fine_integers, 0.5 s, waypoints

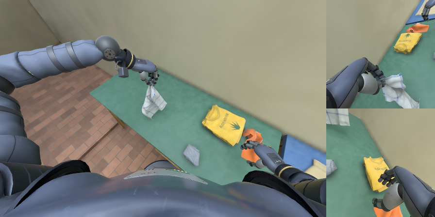R 223 -381 982, 14 2 -99, 98 12 14, 45, tips 14 17 124, 21 77 125, 4 77 125, -13 77 122, -28 79 109. L 493 81 1148, 3 -9 -100, -42 90 -9, 0, tips 16 -43 122, 21 -55 125, 4 -57 125, -13 -51 122, -28 -53 109. Base. Head 3 58. Camera 119 4 1527, 53 3 -85, 5 -100 0
22313,-38146,98189,20180,22766,1660,4493,1447,1674,12413,2117,7671,12512,384,7664,12535,-1252,7696,12175,-2778,7949,10925,49335,8061,114798,-6791,30484,-1433,0,1631,-4349,12246,2120,-5503,12511,436,-5709,12486,-1273,-5143,12169,-2799,-5331,10911,0,0,0,520,10139

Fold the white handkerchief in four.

22330,-38177,98174,20182,22767,1666,4523,1459,1651,12414,2114,7727,12512,387,7668,12531,-1250,7711,12176,-2773,7965,10924,49995,6305,122717,-11089,29037,-1361,0,1597,-5163,11936,2050,-4897,12267,374,-5461,12358,-1273,-5135,12169,-2793,-5327,10912,0,0,2,490,10137
